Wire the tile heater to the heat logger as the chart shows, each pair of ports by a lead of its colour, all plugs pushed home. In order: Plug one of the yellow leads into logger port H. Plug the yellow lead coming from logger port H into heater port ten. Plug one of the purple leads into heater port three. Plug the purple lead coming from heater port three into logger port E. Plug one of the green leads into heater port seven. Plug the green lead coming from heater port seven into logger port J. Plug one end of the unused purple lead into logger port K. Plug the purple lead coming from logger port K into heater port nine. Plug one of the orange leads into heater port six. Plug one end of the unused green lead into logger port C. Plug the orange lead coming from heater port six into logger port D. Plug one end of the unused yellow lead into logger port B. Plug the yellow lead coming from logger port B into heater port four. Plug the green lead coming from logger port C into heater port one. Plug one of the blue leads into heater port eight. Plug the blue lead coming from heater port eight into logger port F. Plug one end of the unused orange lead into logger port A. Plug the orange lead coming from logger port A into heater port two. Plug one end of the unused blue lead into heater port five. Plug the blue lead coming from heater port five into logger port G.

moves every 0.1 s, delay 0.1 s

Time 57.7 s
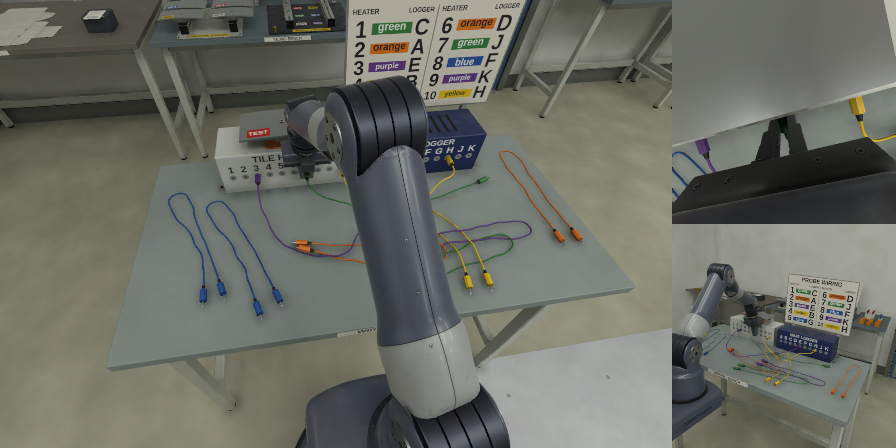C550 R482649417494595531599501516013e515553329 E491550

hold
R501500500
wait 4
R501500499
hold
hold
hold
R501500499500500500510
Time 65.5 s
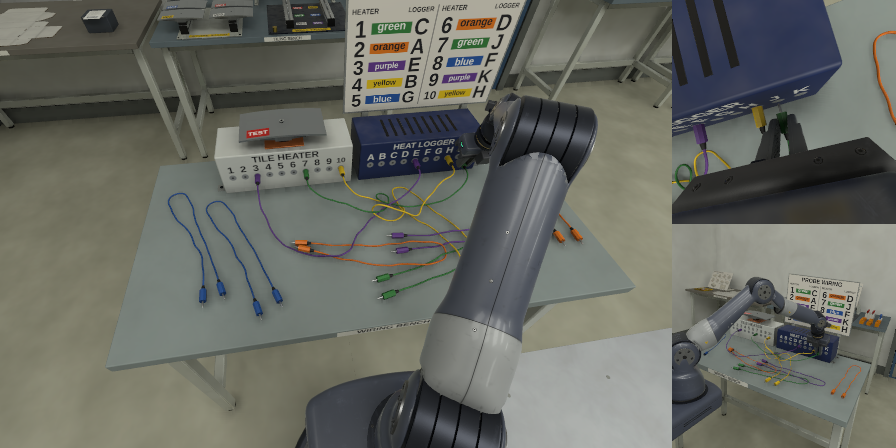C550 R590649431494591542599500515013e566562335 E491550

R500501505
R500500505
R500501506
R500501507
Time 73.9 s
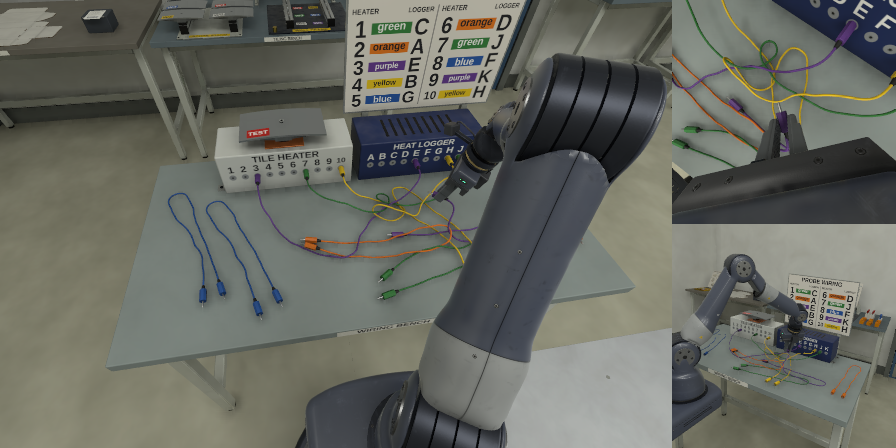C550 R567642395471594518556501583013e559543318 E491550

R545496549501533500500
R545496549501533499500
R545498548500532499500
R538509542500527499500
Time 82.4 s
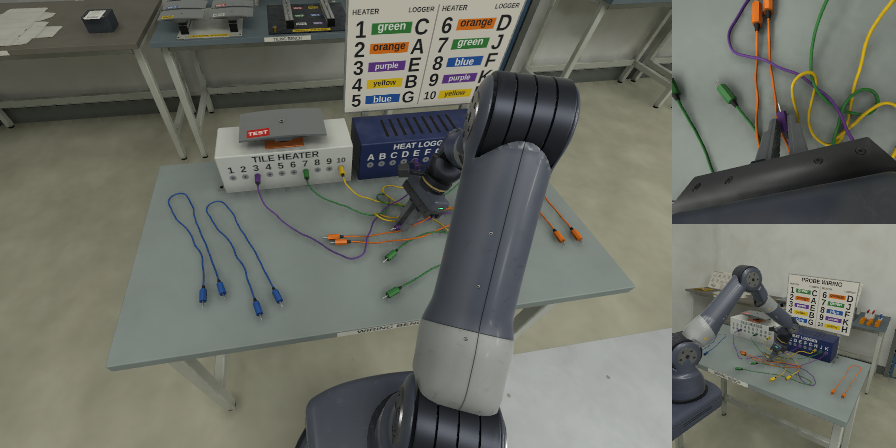C550 R543660383461591486466501594013e554552331 E491550

R501494500501501500500
R500485501501504500500
R495473504500511500500
R489465508499518500500
R481469512500525500500
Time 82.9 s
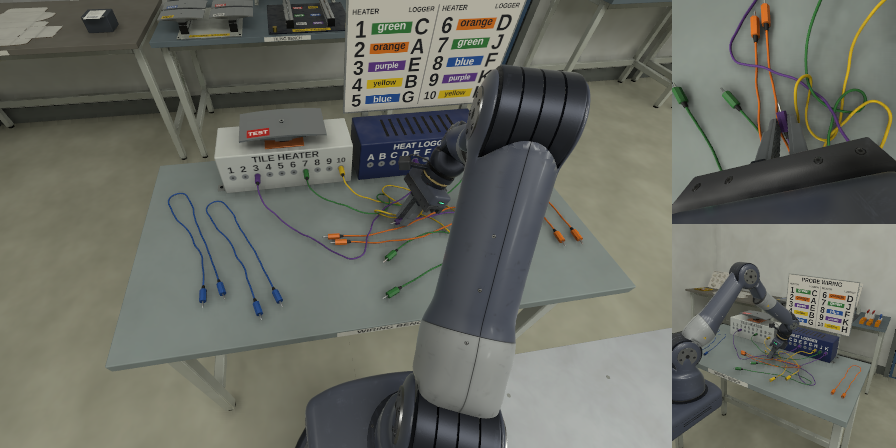C550 R542654384460591489474500597013e552548326 E491550

R475479516500529501500
R472487518500530501500
R472493519500531500500
R473496519500531500500
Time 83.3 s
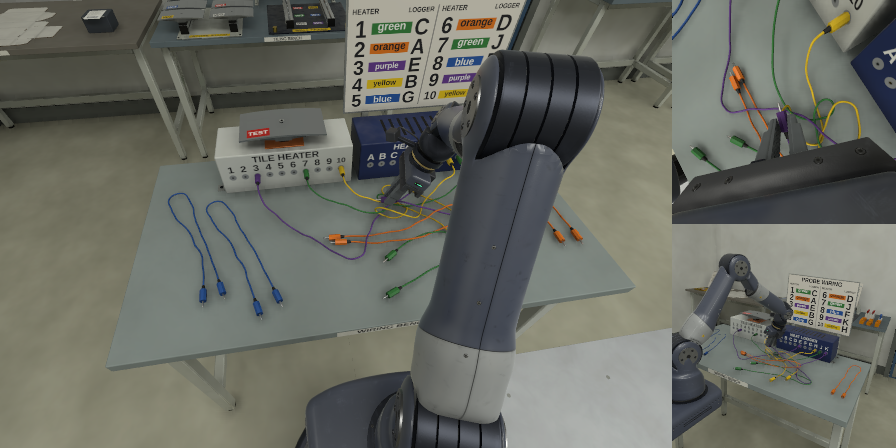C550 R531643391459591506516500599013e547541319 E491550

R472496519501531501500
R473496520501531501500
R473496519500531500500
R474497518500531500500
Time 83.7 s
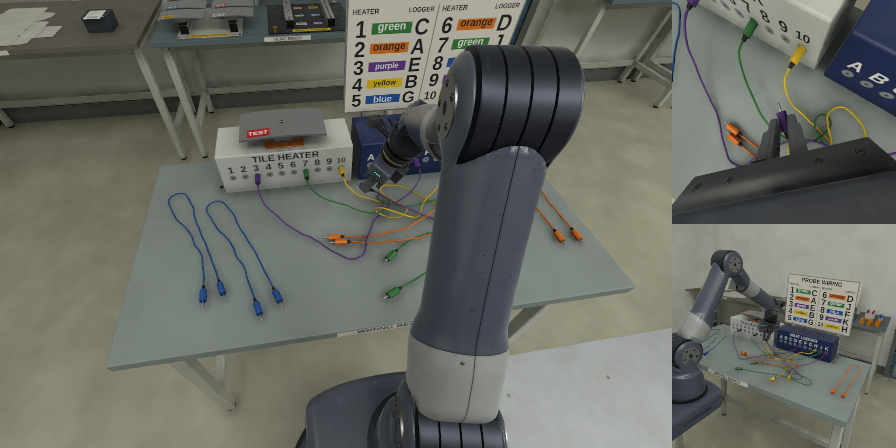C550 R519641400466591525559500581013e540539317 E491550

R474497518501530500500
R474497518501531500500
R475499518500530501500
R479510517500526501500
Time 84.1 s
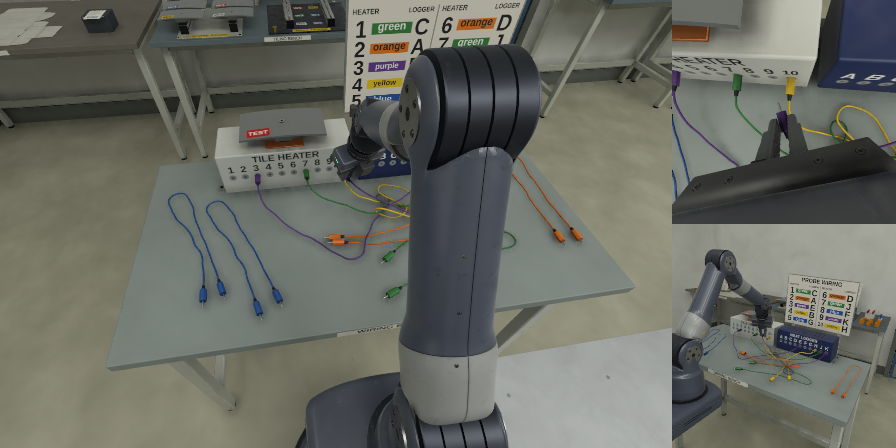C550 R506639408482591538589499545013e531539316 E491550

R483521516501522500500
R491523510501513500500
R498517505
R502509501
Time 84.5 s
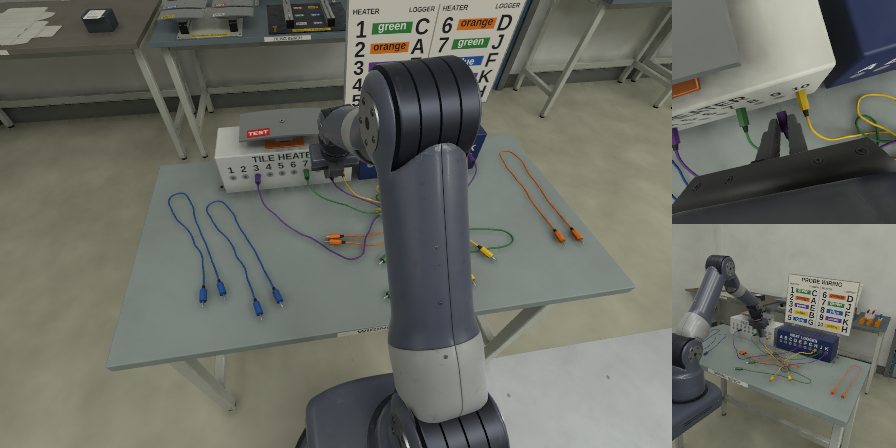C550 R499646415494591542599499515013e524545323 E491550

R502503500
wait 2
R501501499
hold
R502500500
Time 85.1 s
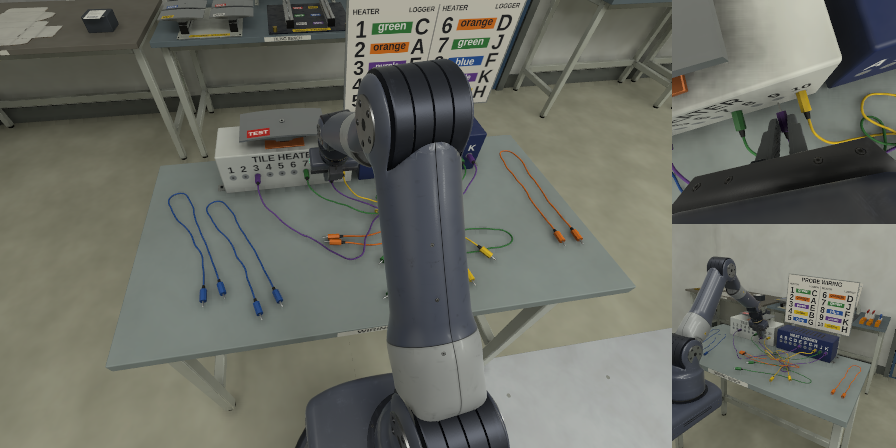C550 R498649415494590542599500515013e523546324 E491550

R502500501
R502500503
R502500504
R501500504
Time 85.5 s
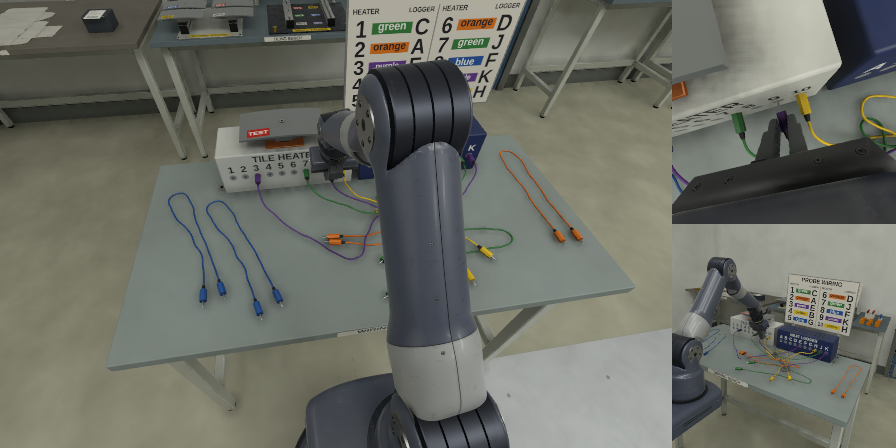C550 R499648416494590542599500515013e523546325 E491550

R500500505
R500500506
R500500506
R500500507
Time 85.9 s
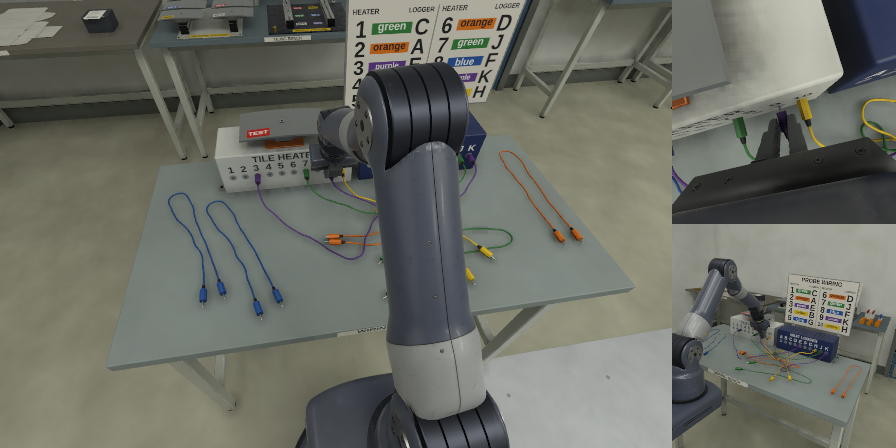C550 R498648418494591542599500515013e523547326 E491550

R500500507
R500501508
R500501508
R500501508
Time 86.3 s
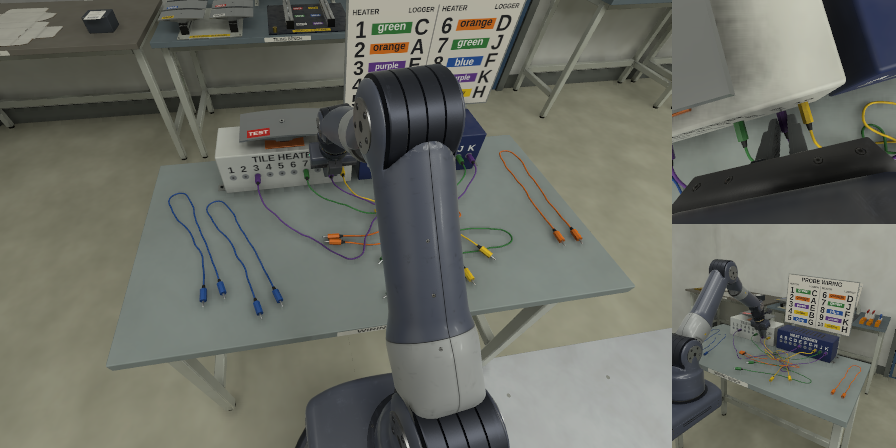C550 R498648420494591541599500515013e523548327 E491550

R500500506
R500500507
R500500508
R500500509
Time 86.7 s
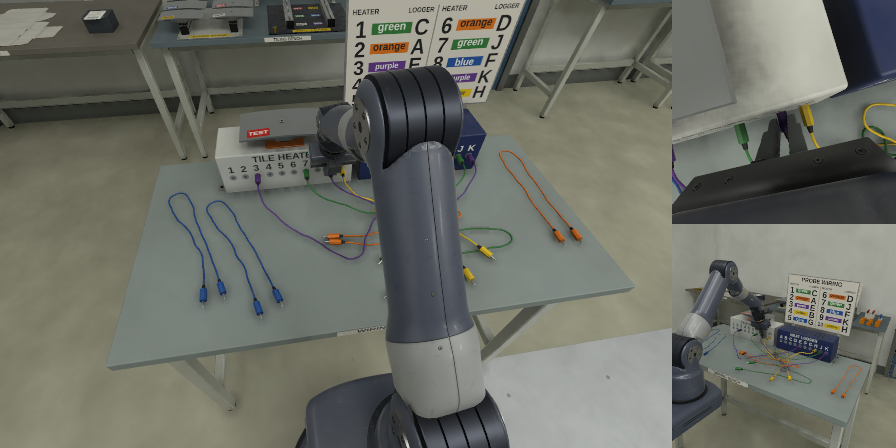C550 R498648420494591540599500515013e523549328 E491550

R500500510
R500500511
R501501501500500500500
R501501501502500500500
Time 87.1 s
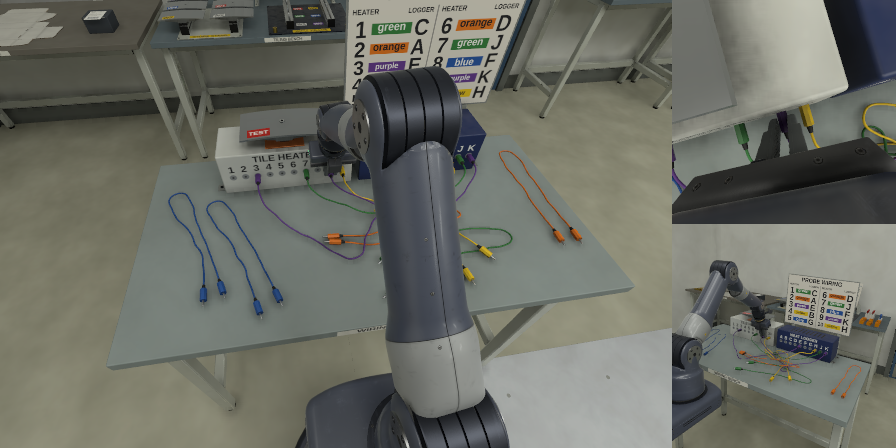C550 R498648421494592539599500515013e522549329 E491550

hold
hold
hold
hold
R501500500500500500500
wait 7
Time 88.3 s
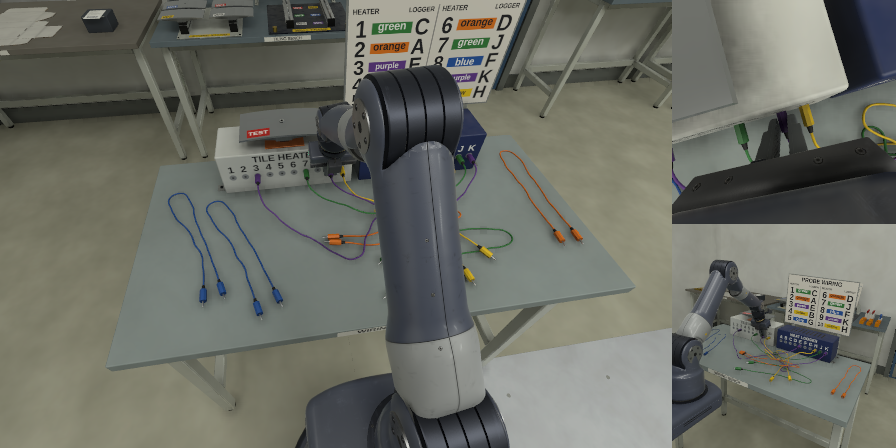C550 R498648420495591540599499515013e523549327 E491550

R501500499
R501500499500500500510
R501500499500500500508
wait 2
R502498499501500501500
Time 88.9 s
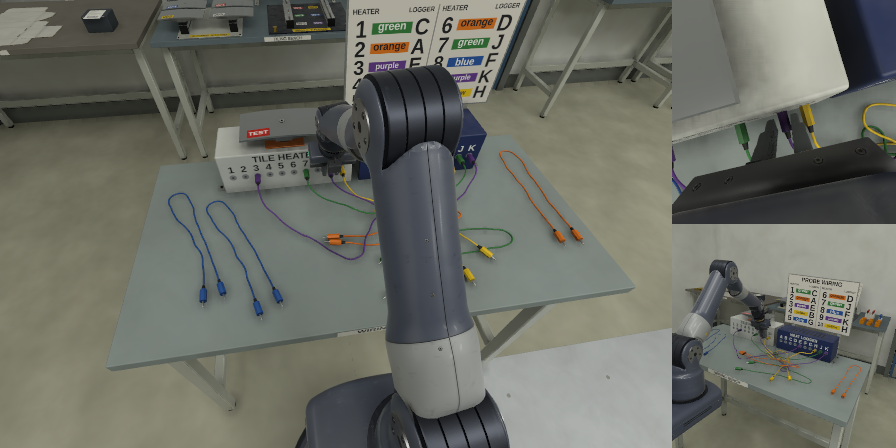C550 R498648420495591540599499515021e522549327 E491550

R502491499502500501500
R502485494502497501500
R503482481500489501500
R504484470499480500504
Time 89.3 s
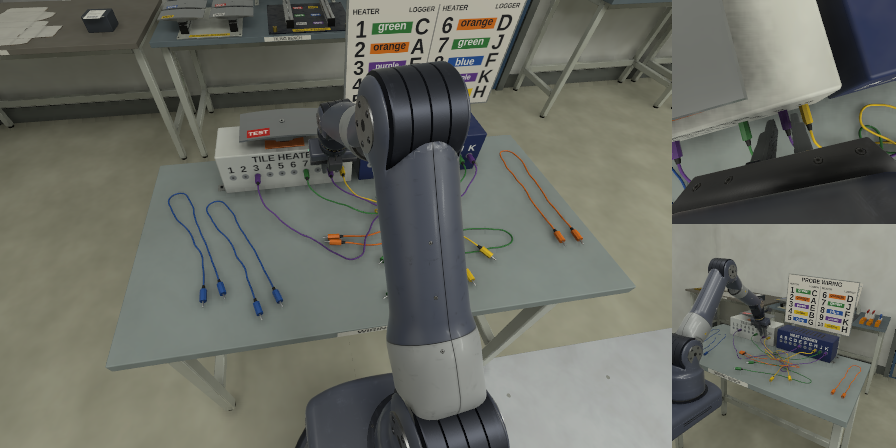C550 R498644419493590542599500517021e524546325 E491550

R503491466499472500500
R502499468498468500500
R502502470498468499500
R502502470498467499500
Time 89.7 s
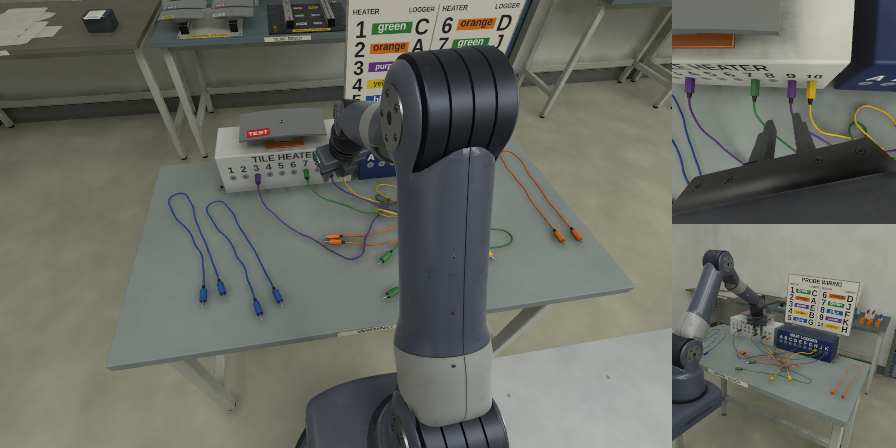C550 R499640406478591535585500553025e529539316 E491550

R502503470498466499500
R502504471499467499500
R503506469499467499500
R504509469499468499500
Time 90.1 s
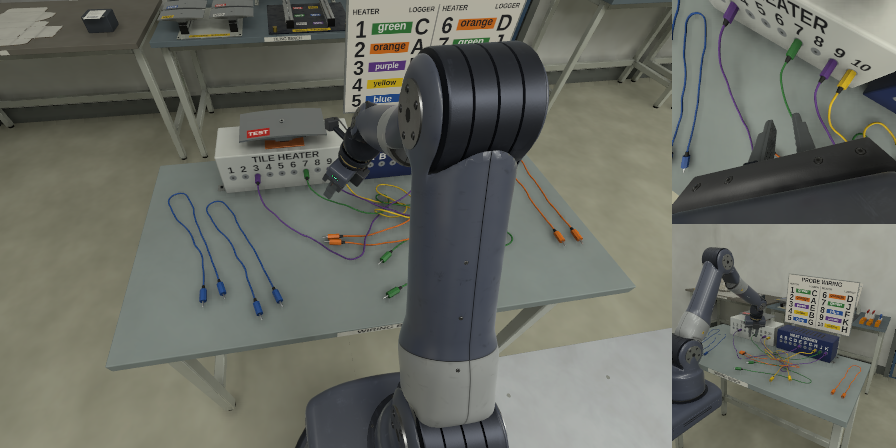C550 R499641392466592519549500587025e532537313 E491550

R504515469499470499500
R504519470499473499500
R503518478500482499500
R503514487500490499500
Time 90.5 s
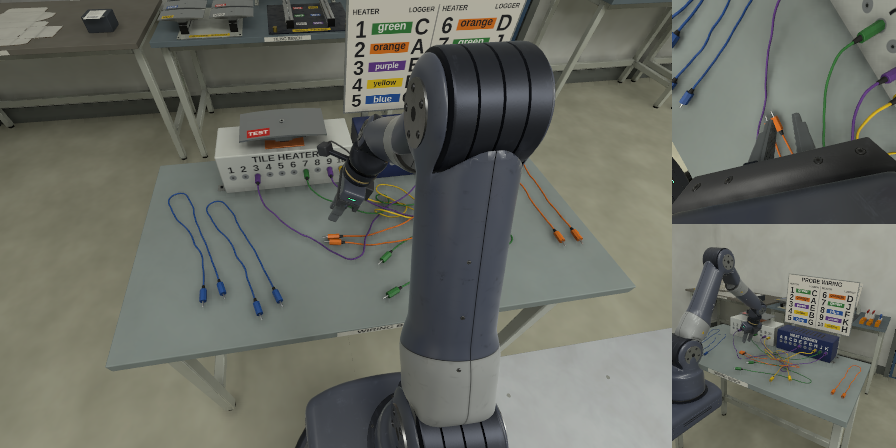C550 R500645381463593503510501599025e533538314 E491550

R502508493500495500500
hold
hold
hold
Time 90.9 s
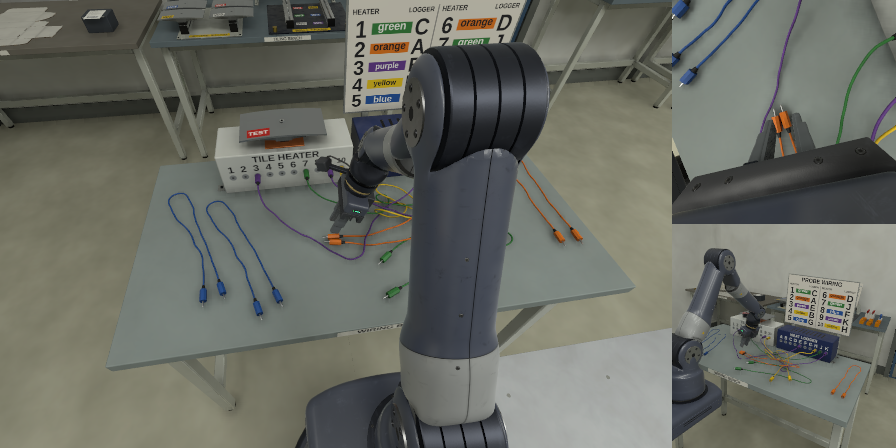C550 R501650375464593498496500600025e532538315 E491550

hold
R494502500500499501497
R486503500500498502500
R480506499500498503500
R480509499500498504500
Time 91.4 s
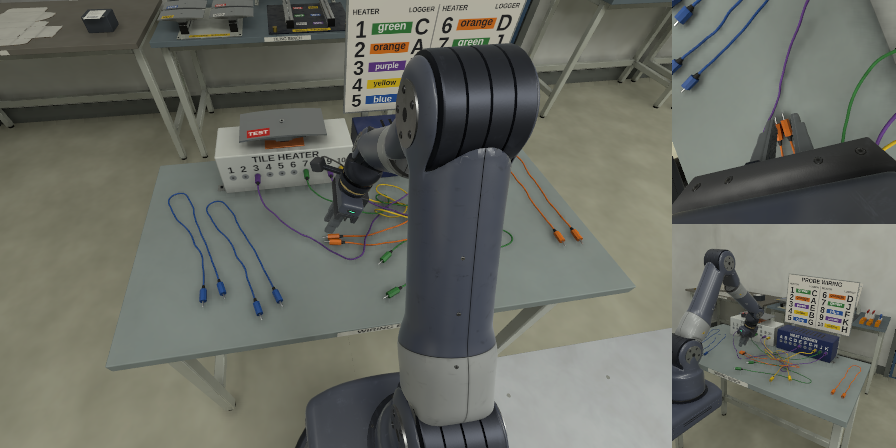C550 R496651376462593497494500600022e531539316 E491550

R488511499
R497512500
R501513500
R502513499
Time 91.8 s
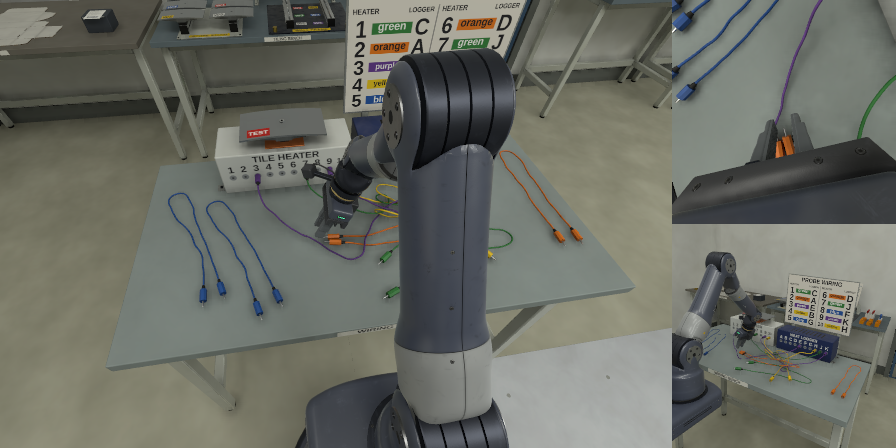C550 R491656375460591497492500600022e529541319 E491550

R502512498
R502510496
R502506497
R504502499
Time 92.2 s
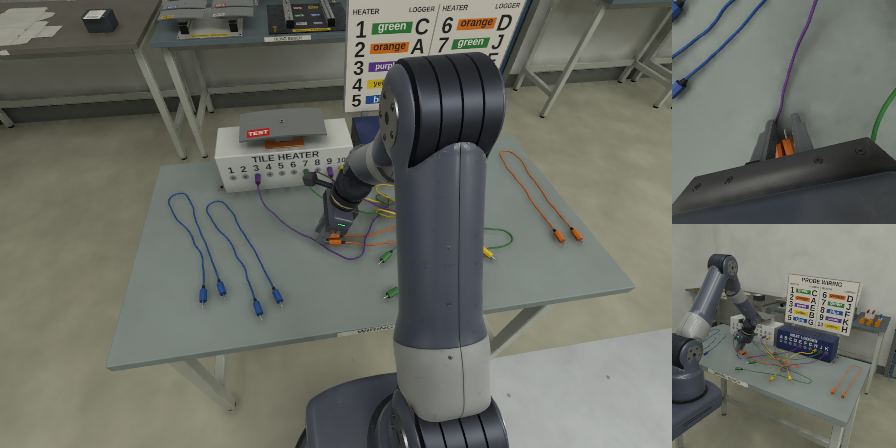C550 R492660374460591497492500600022e528543322 E491550

R510501500
R514501500
R516501501
R515501501
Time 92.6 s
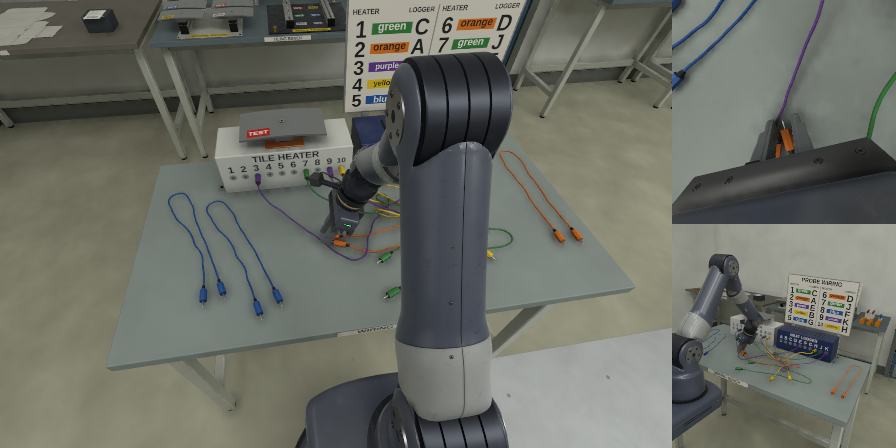C550 R496660375460591497492500600022e530543322 E491550

R513501501
R510501500
R506501500
hold
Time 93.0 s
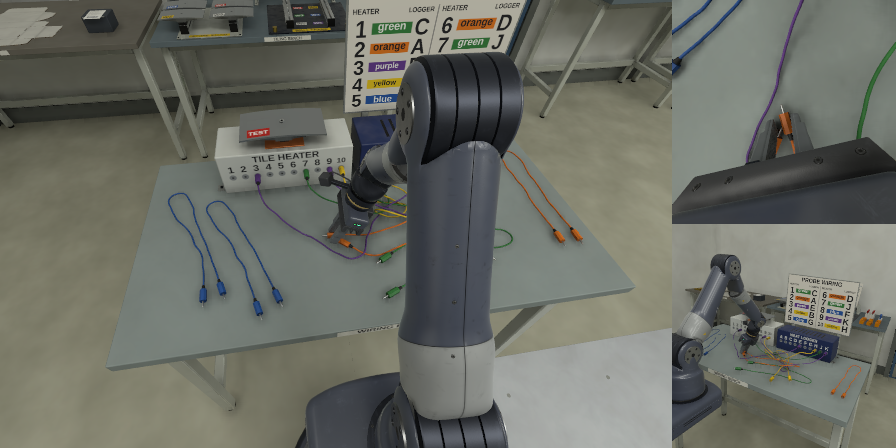C550 R500661375460591497492500600022e532543322 E491550

hold
hold
R501502502500500496500
R501502504501500493477
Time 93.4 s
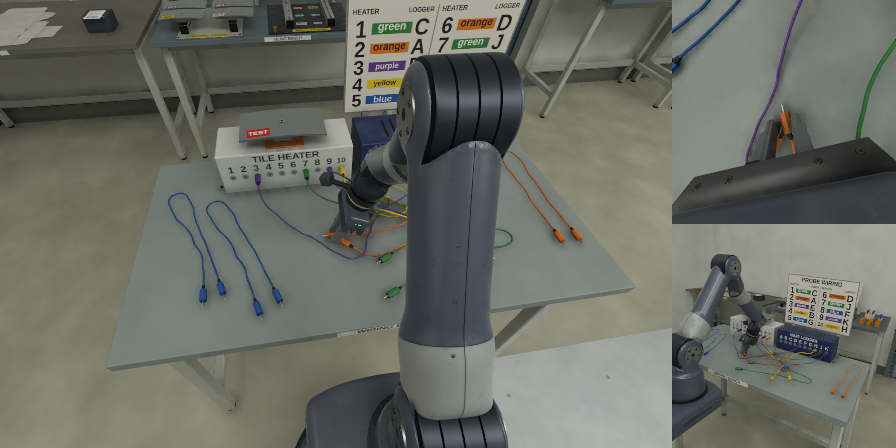C550 R500661375460592497492500600022e533543322 E491550

R501502503501500495500
R501501500
hold
hold
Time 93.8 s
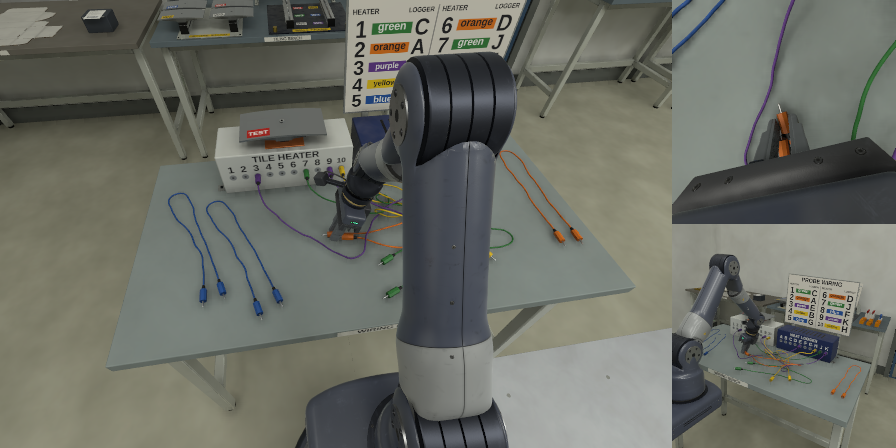C550 R500661376466594497492500600016e531543322 E491550

hold
hold
hold
hold
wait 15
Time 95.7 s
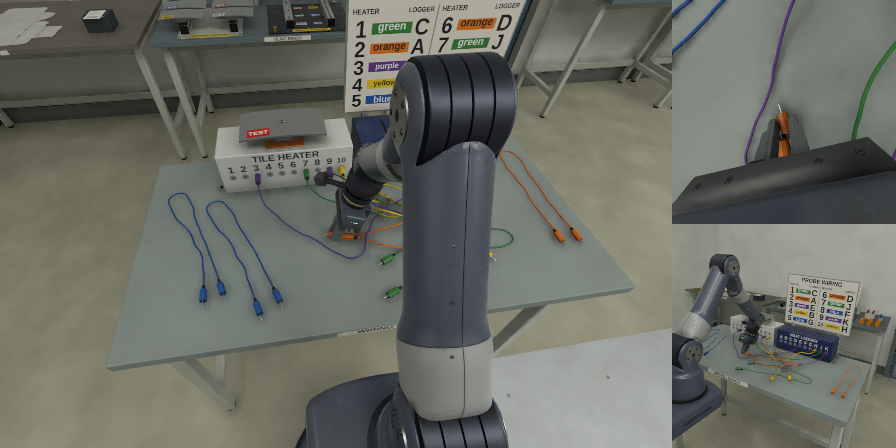C550 R500661376466594497492500600016e531543322 E491550

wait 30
R501501499
hold
hold
hold
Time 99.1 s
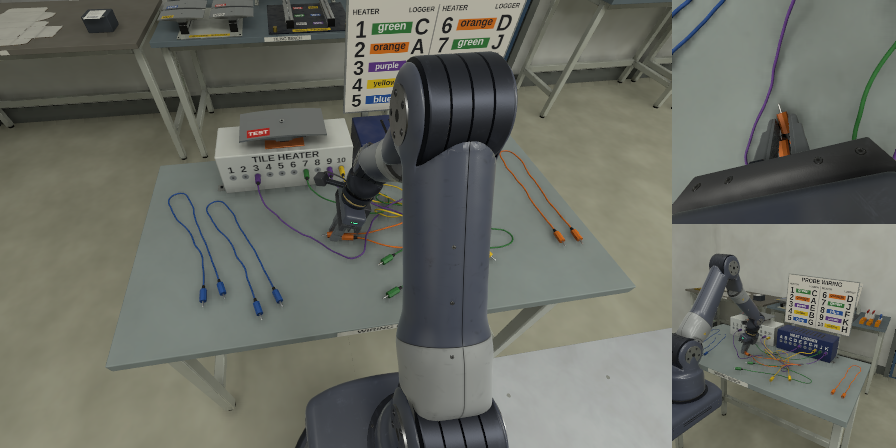C550 R500661376466594498492500600016e531543322 E491550

R502501499
hold
R501501499500500500510
hold
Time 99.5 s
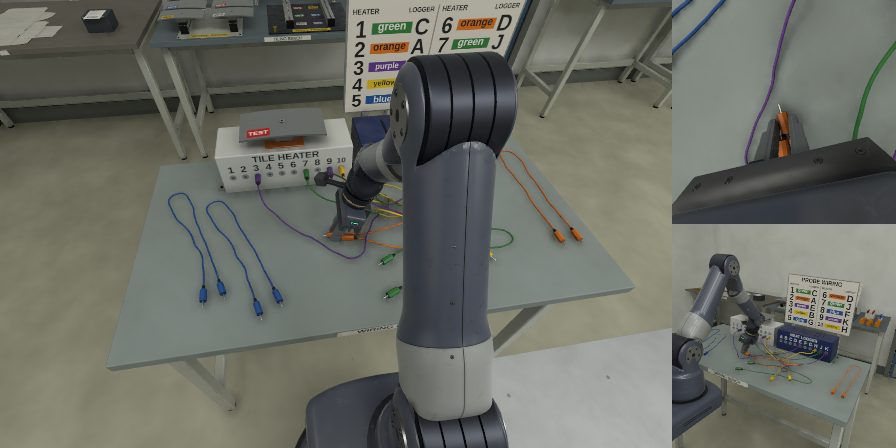C550 R500661376466594498492500600017e531543322 E491550

hold
R502501500
R502500500
R501496500
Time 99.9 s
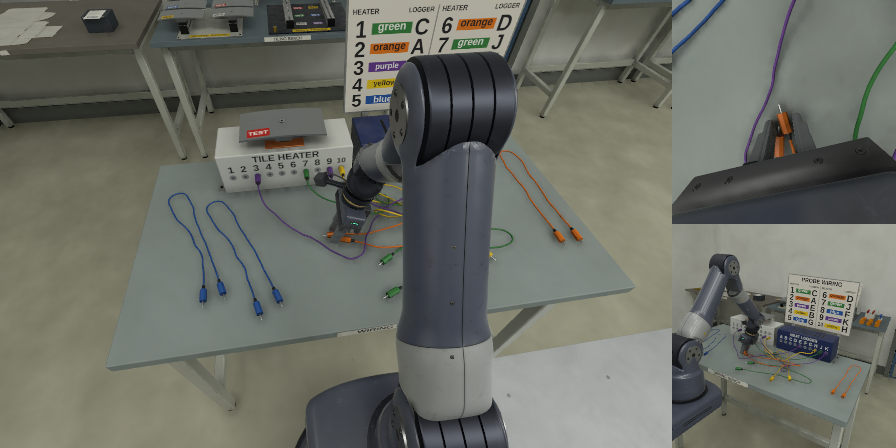C550 R500661376466594497492500600026e531543322 E491550

R501490499
R501483499
R501479499
R501482500
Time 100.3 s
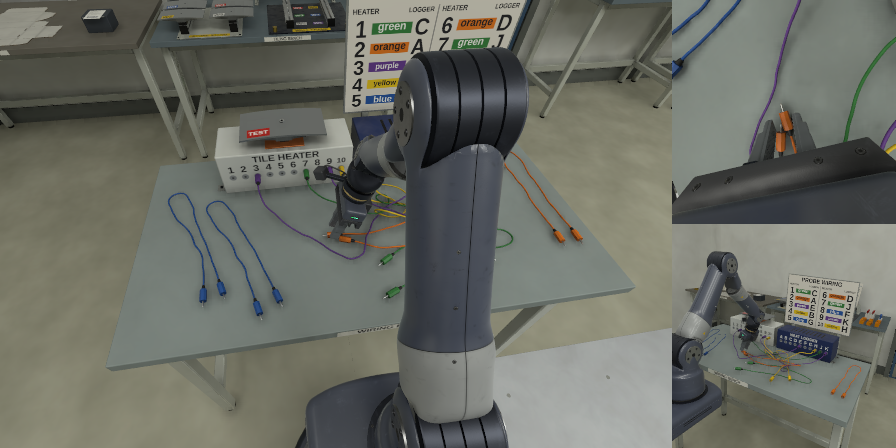C550 R500655376466594498493500600026e531541319 E491550

R502489500
R502495500
hold
hold
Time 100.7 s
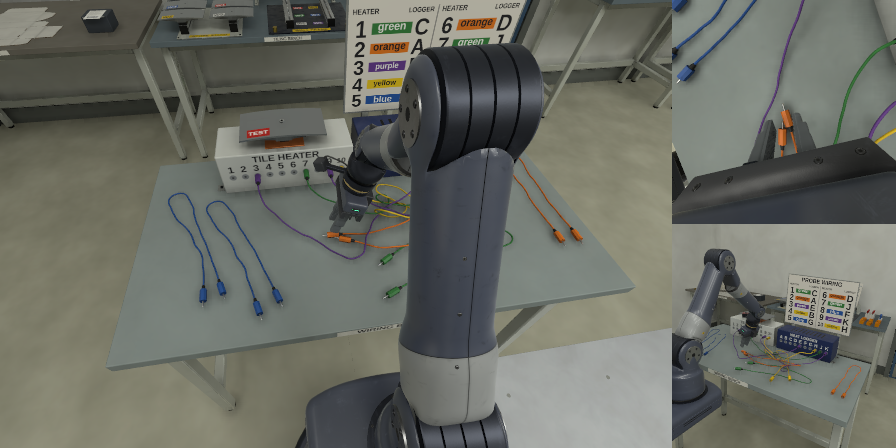C550 R500650376466594498493500600026e532539316 E491550

R501501499500500500492
R502501499500502500500
R504501498500504501500
R506501498500505501500
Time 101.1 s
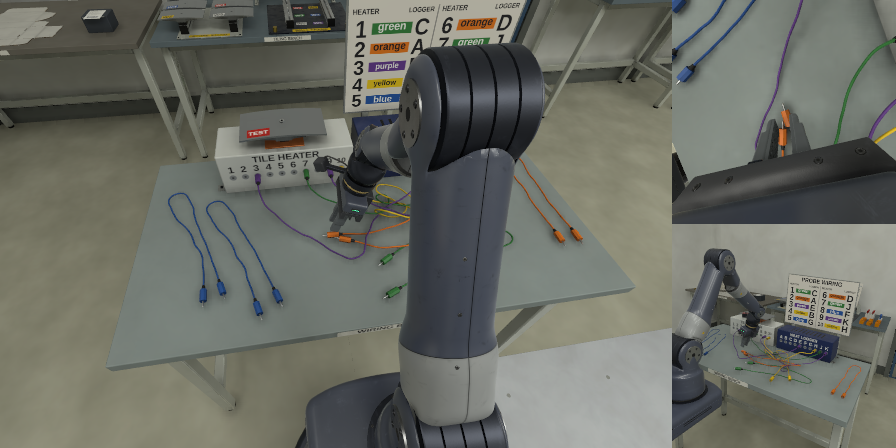C550 R501651376466594498495500600018e532538315 E491550

R506502497500505501500
R506502497500505502500
R506501498500505502500
R506502498500505501500
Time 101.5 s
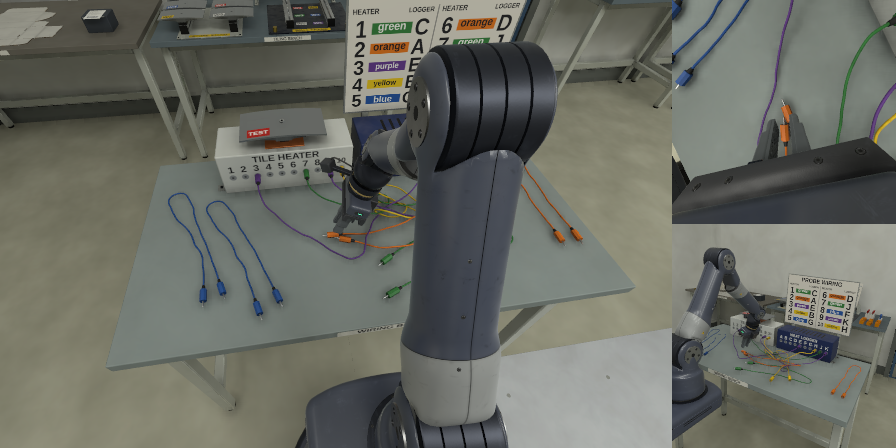C550 R503651375464593501502500600018e533538314 E491550

R505503497500505501500
R506502498500505501500
R506502498500505501500
R506502497500505501500
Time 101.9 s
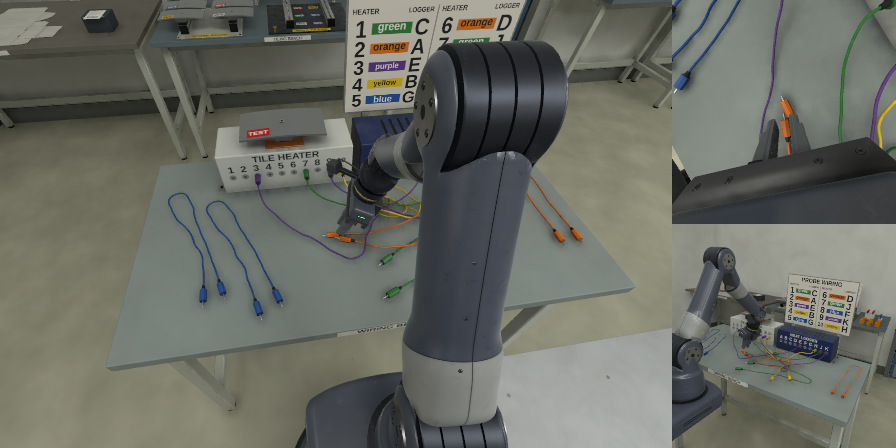C550 R505651374463593504510500599018e535537313 E491550

R506502498500505502500
R506502498500505502500
R506503498500505501500
R505503498500505501500
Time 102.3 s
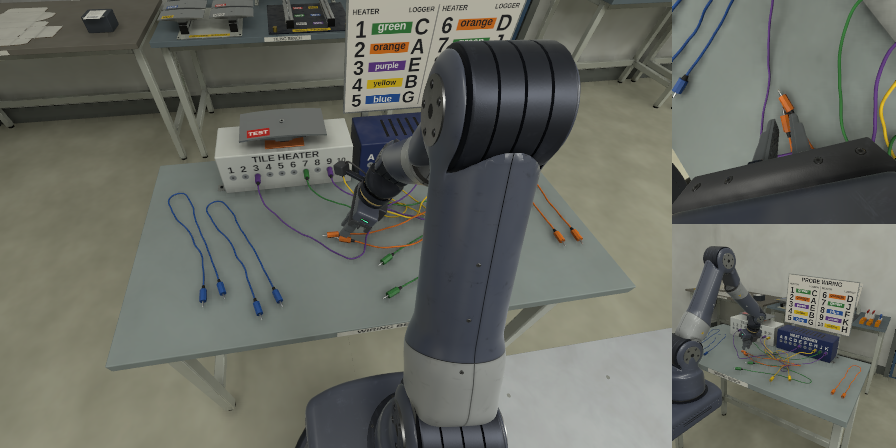C550 R507652373461592507518500598018e536536312 E491550

R504504498500504501500
R503505499
R502506500
R501507500
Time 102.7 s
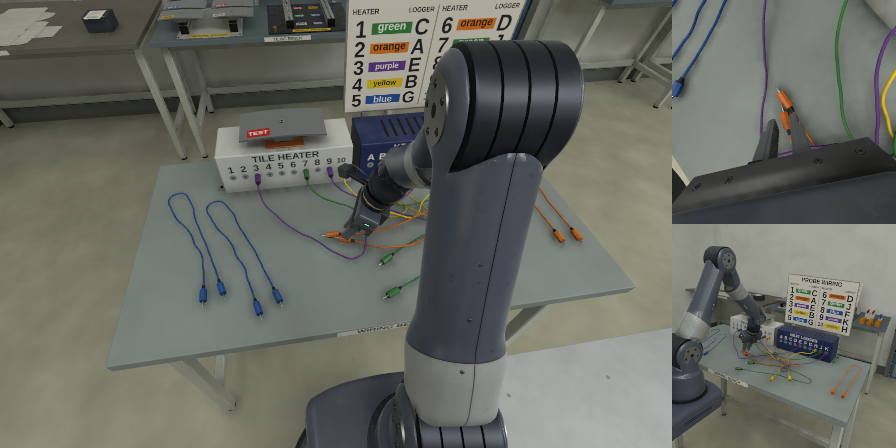C550 R508653373460591509522500597018e536536312 E491550

R501507499
R501506499
R501506500
R501506500
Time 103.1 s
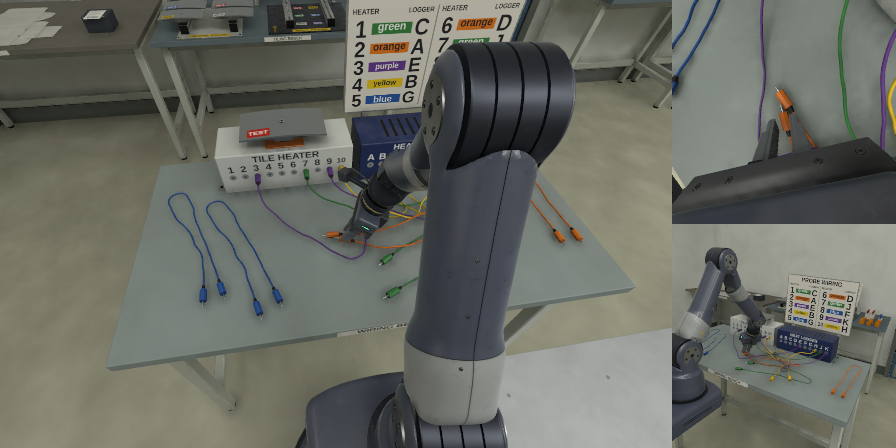C550 R508656373460591509522500598018e536537314 E491550

R501506500
R502507499
R502507499
R501506500
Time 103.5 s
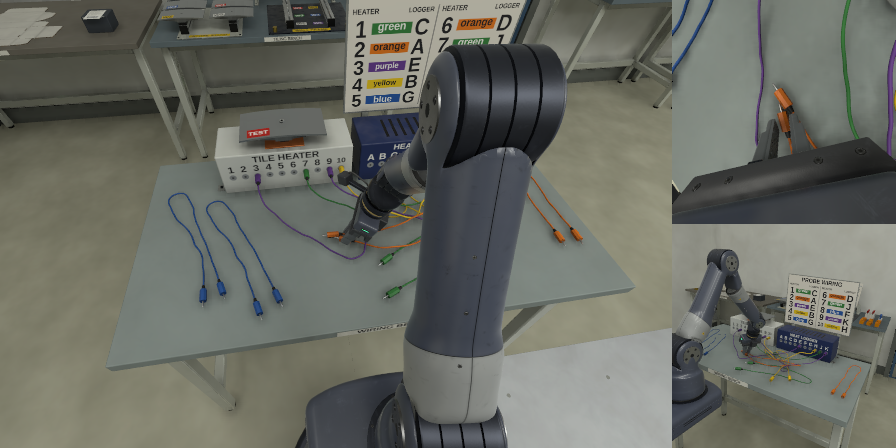C550 R508659373460591509522500597018e536538316 E491550

R501506500
R501505499
hold
hold
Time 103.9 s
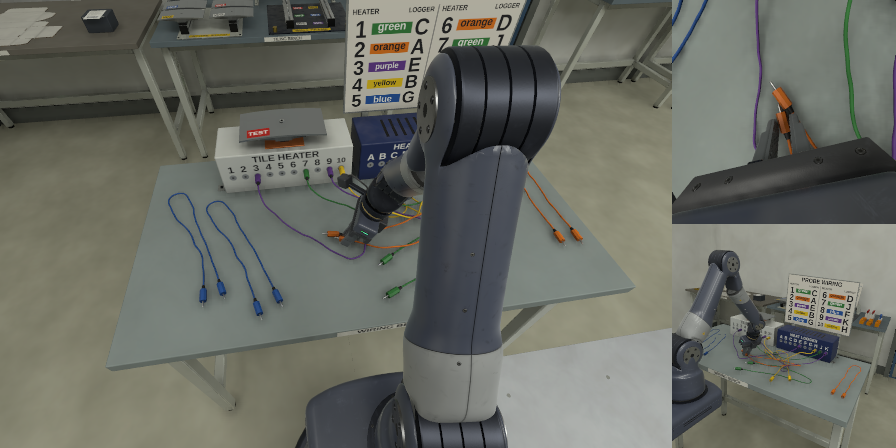C550 R508660373460591509522500598018e536539317 E491550

hold
hold
hold
hold
